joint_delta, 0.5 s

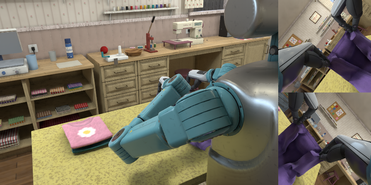R joints 45 24 -37 127 2 -78 29, 578 -115 144, 54 0 -84, 81 28 52, 0, tips 16 39 125, 22 48 125, 6 49 125. L joints 60 21 -57 120 -2 -84 46, 578 42 144, 54 0 -84, -81 27 -52, 0, tips 15 -42 125, 21 -48 125, 6 -49 125. Torso joints 218. Base. Camera -221 536 547, 83 -40 -38, -45 -89 -5

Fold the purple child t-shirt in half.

R500500500499500500500500t504533484i496482491m499490494 L500500500499500500500500t504469484i497519491m499508495 B400500500
